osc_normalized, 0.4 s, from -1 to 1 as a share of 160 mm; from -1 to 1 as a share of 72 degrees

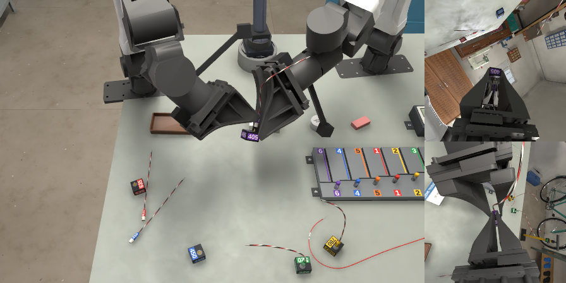R 347 -91 186, 31 67 -68, 78 24 58, 6. L 363 -77 154, 45 -85 -27, 76 20 62, 24. Camera 786 -217 692, -61 8 -79, 13 99 -1

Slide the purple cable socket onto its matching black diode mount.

[0.008, -0.006, -0.007, -0.008, -0.003, -0.006, 1.00, 0.002, -0.002, 0.006, 0.000, -0.005, -0.002, 0.63]
